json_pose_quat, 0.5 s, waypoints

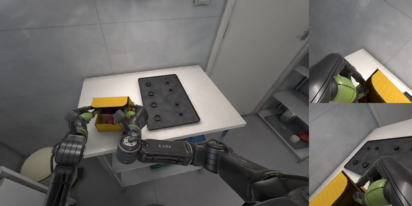R 511 -6 930, 86 38 -35, 40 -92 1, 0, tips 14 35 125, 16 57 127, 7 44 66, -10 41 59, -22 40 54. L 533 135 934, 72 -60 -36, -64 -77 -1, 0, tips 15 -39 125, 16 -57 127, 6 -44 66, -9 -41 59, -22 -41 53. Base. Head -13 46. Camera 98 -18 1372, 68 -16 -72, -23 -97 0
{"right": {"position": [0.511, -0.006, 0.930], "rotation": [0.115, -0.802, -0.171, -0.561], "gripper": 0.000, "thumb": [0.014, 0.035, 0.125], "index": [0.016, 0.057, 0.127], "middle": [0.007, 0.044, 0.066], "ring": [-0.010, 0.041, 0.059], "little": [-0.022, 0.040, 0.054]}, "left": {"position": [0.533, 0.135, 0.934], "rotation": [0.190, 0.774, -0.285, 0.533], "gripper": 0.000, "thumb": [0.015, -0.039, 0.125], "index": [0.016, -0.057, 0.127], "middle": [0.006, -0.044, 0.066], "ring": [-0.009, -0.041, 0.059], "little": [-0.022, -0.041, 0.053]}, "base": [0.000, 0.000, 0.000], "head": [-0.231, 0.803]}

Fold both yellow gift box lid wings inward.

{"right": {"position": [0.498, -0.009, 0.896], "rotation": [0.164, -0.762, -0.209, -0.590], "thumb": [0.016, 0.043, 0.123], "index": [0.017, 0.044, 0.123], "ring": [-0.011, 0.041, 0.059], "little": [-0.021, 0.040, 0.054]}, "left": {"position": [0.521, 0.141, 0.898], "rotation": [0.242, 0.729, -0.320, 0.554], "thumb": [0.016, -0.047, 0.122], "index": [0.017, -0.047, 0.123], "ring": [-0.010, -0.041, 0.059], "little": [-0.021, -0.041, 0.053]}}
